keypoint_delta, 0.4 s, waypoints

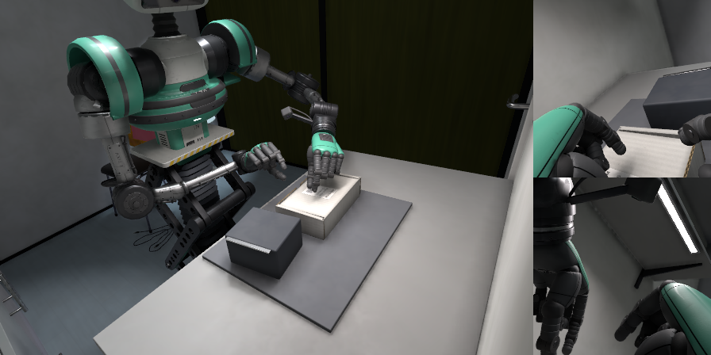R -1 349 676, 50 27 -83, 12 -96 -25, 9, tips 15 29 125, 16 64 125, 7 44 74, -10 40 66, -21 39 60. L 69 375 638, -29 87 -39, -11 37 92, 22, tips 15 -22 124, 15 -75 125, 7 -44 74, -10 -40 66, -22 -39 60. Base. Camera 1321, -5 47 88, 99 11 0

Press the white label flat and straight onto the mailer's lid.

R501500500496522505502479494t500485500i500515500m500500500r500500500l500500500 L512474525497508517509492478t498518500i500493500m500500500r500500500l500500500 B500500500
